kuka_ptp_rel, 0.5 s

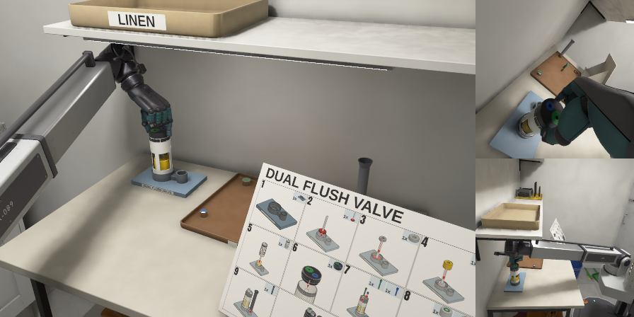R joints -39 102 313 -38 -109 97, 712 396 165, 1 0 -100, 38 -92 0, 30, tips 14 12 122, 15 81 123, 7 32 70, -8 29 65, -16 31 57. Torso joints 508. Base. Camera 119 -657 661, 57 69 -44, 76 -65 -1

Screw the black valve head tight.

PTP_REL {A1 0.07, A2 0.00, A3 0.0, A4 0.01, A5 0.15, A6 -0.41}
GRIP(15.2)
SET_thumb({thumb_x -0.9, thumb_y -9.0, thumb_z 2.0})
SET_index({index_x -1.9, index_y 11.6, index_z 0.9})
